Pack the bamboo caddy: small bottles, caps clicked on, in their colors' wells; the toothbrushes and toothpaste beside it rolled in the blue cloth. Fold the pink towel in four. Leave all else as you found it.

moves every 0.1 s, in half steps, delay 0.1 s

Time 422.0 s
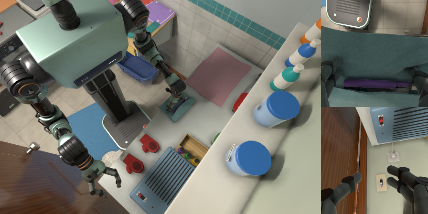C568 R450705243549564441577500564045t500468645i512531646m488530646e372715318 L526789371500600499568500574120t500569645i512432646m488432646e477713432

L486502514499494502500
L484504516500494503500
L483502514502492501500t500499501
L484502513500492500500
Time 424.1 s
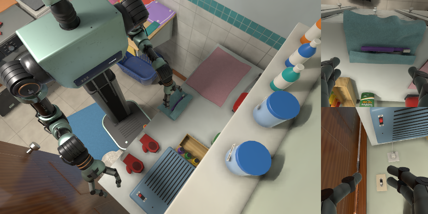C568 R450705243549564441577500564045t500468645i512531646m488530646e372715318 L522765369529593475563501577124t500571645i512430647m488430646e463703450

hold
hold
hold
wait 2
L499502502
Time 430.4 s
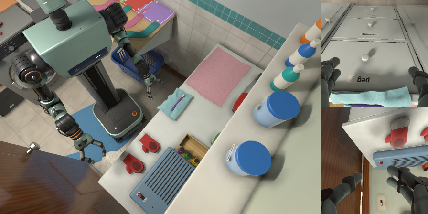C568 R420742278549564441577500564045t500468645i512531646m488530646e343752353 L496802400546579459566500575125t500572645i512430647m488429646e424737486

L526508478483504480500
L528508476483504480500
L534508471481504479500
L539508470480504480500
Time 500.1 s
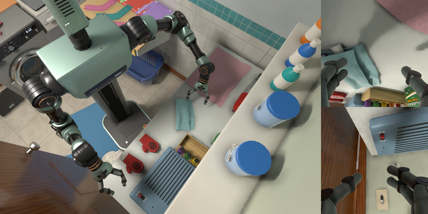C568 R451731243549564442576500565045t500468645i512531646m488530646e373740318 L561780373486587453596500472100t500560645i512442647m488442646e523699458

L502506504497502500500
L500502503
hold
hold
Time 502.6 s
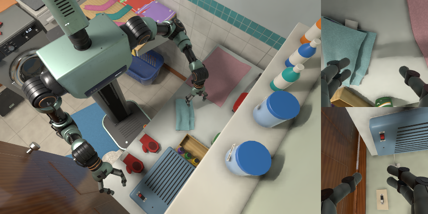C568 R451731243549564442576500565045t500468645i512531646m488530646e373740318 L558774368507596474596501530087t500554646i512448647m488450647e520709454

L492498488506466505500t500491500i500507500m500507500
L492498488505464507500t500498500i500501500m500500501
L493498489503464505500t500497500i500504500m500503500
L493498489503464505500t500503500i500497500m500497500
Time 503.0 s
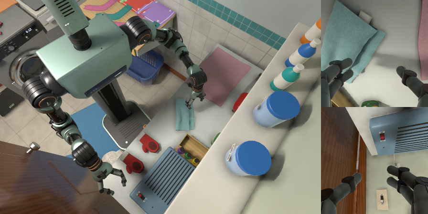C568 R451731243549564442576500565045t500468645i512531646m488530646e373740318 L557774365508598481585503553077t500548646i512453646m488454647e515719446

L493498489505464507500t500502500
L495500488505464507500
L495500488503464505500
L495500488503464505500
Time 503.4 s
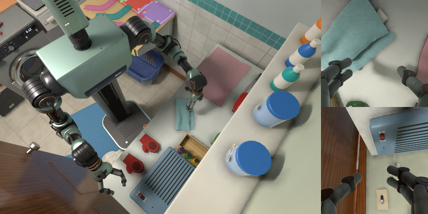C568 R450731243549564442576500565045t500468645i512531646m488530646e373740318 L556774363508599487567504574082t500550646i512451646m488452647e512725439

L495500488503464505500
L495502488505464507500
L495502488505464507500
L495502488503464505500
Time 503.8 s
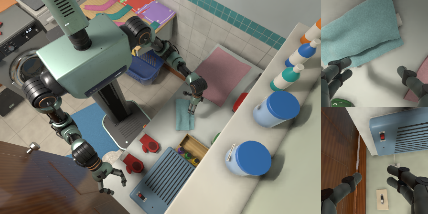C568 R450731243549564442576500565045t500468645i512531646m488530646e373740318 L556774360507599491544505590082t500550646i512451646m488451647e510730431

L496504489503466505500
L496504489503464505500
L496504489503466505500
L498506490503468505500
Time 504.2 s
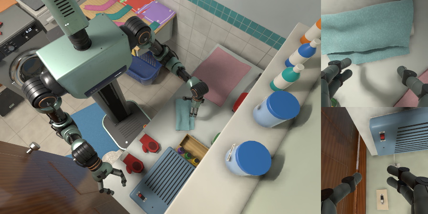C568 R450731243549564442576500565045t500468645i512531646m488530646e373740318 L555776357504600496519504598082t500550646i512451646m488451647e508733424

L498506490503472505500
L498504493502478504500
L498502496500486503500
L498500499502492501500
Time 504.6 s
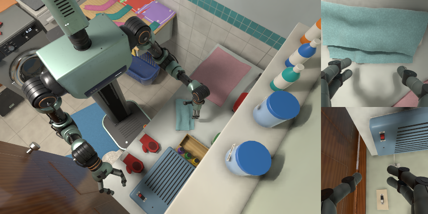C568 R450731243549564442576500565045t500468645i512531646m488530646e373740318 L555777355500600498498502600082t500550646i512451646m488451647e508734418

hold
hold
hold
L499518502
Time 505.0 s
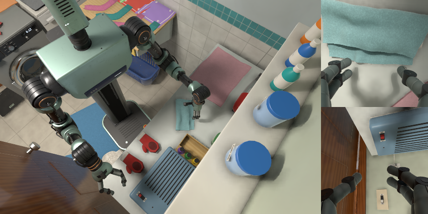C568 R450731243549564442576500565045t500468645i512531646m488530646e373740318 L555777355500600499494501600082t500550646i512451646m488451647e507734417

L499538502
L497546503
L499540502
L499524502
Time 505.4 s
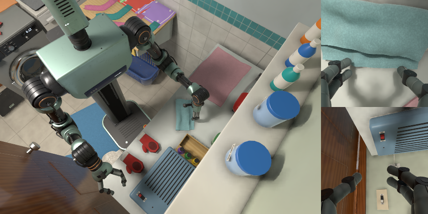C568 R450731243549564442576500565045t500468645i512531646m488530646e373740318 L555784355500600499494501600082t500550646i512451646m488451647e505735417

L499508502498500499500
hold
hold
hold
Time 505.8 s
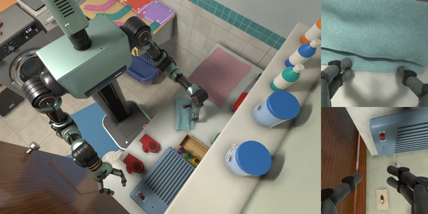C568 R450731243549564442576500565045t500468645i512531646m488530646e373740318 L555788355500600499494501600082t500550646i512451646m488451647e504736417

hold
L497496500
L492496501
L489498501
L487498502500502500500
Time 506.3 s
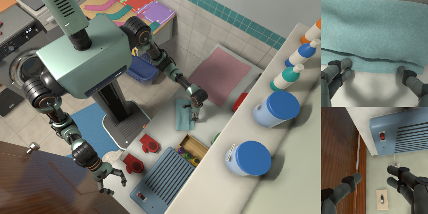C568 R451731243549564442576500565045t500468645i512531646m488530646e373740318 L554787355500600499494501600082t500550646i512451646m488451647e504736417

L486498501
L486498501
L487498502500502500500
L487498502
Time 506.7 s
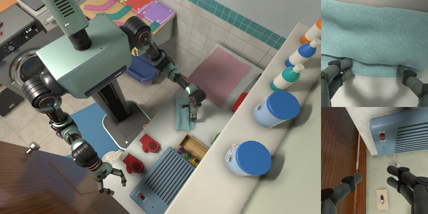C568 R450731243549564442576500565045t500468645i512531646m488530646e373740318 L551787355500600499495501600082t500550646i512451646m488451647e502736417

L487498500
L487498500
L487498502500502500500
L487498502
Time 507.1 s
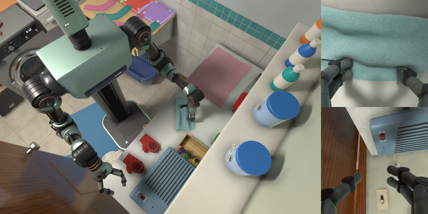C568 R450731243549564442576500565045t500468645i512531646m488530646e373740318 L549787355500600499496501600082t500550646i512451646m488451647e500737418

L486498501
L486498501500502500500
L487498502
L489498501
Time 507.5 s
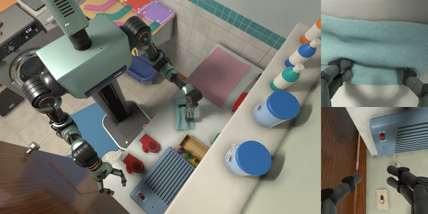C568 R450731243549564442576500565045t500468645i512531646m488530646e373740318 L546787355500600499498501600082t500550646i512451646m488451647e498738418

L487498500
L486498501500502500500
L486498501
L487498502
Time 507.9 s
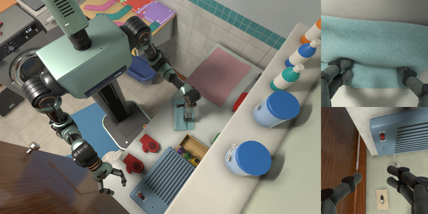C568 R450731243549564442576500565045t500468645i512531646m488530646e373740318 L544787355500600499498501600082t500550646i512451646m488451647e496738418

L489498501
L492498501501502498500
hold
L496498502500500500500
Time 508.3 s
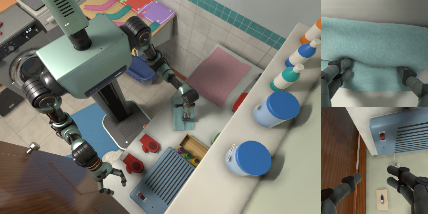C568 R450731243549564442576500565045t500468645i512531646m488530646e373740318 L542787355501600499499501600082t500550646i512451646m488451647e494739418

hold
hold
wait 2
L497498500
L493498502500502500500
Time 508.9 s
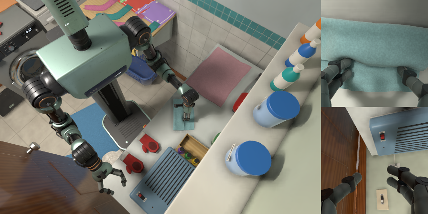C568 R450731243549564442576500565045t500468645i512531646m488530646e373740318 L542787355500600499499501600082t500550646i512451646m488451647e494739418

L489498501
L487500502500502500500
L487500502500502500500m500499500
L487498502500502500500
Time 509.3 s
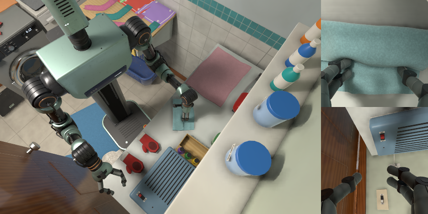C568 R450731243549564442576500565045t500468645i512531646m488530646e373740318 L540787355500600499501501600082t500550646i512451646m488451647e493739418

L487498502500502500500
L486500501500502500500
L487500500500502500500
L489498501500502500500
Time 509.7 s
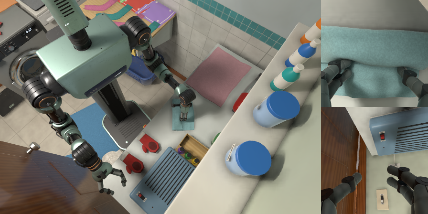C568 R450731243549564442576500565045t500468645i512531646m488530646e373740318 L537787355500600499502501600082t500550646i512451646m488451647e490740419

L490498502500502500500
L490500502
hold
hold
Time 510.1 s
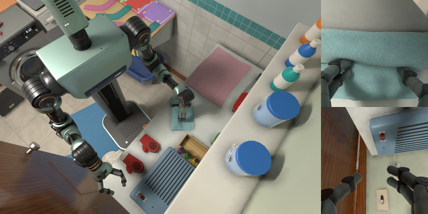C568 R450731243549564442576500565045t500468645i512531646m488530646e373740318 L536788355500600499503501600083t500550646i512451646m488451647e488740418

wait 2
L501496498t500505499i500496500m500496500
L504494498t500506499
L507494495t500511500i500490500m500490500
L508494494t500502500i500497500m500497500
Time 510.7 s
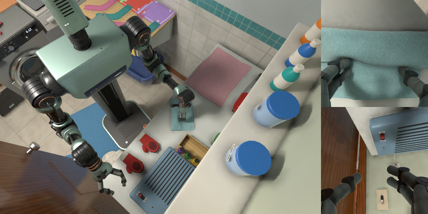C568 R450731243549564442576500565045t500468645i512531646m488530646e373740318 L536787355500600499503501600088t500554645i512448647m488448647e489740418

L507494495497498500500t500508500i500491500m500491500
L504494498t500505500
L502496501500500500500
hold
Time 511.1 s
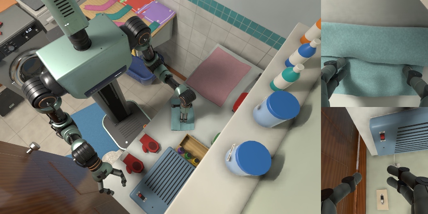C568 R450731243549564442576500565045t500468645i512531646m488530646e373740318 L538786354500600498502502600104t500562645i512440647m488440647e490740417

hold
hold
hold
L499502502
L499506502
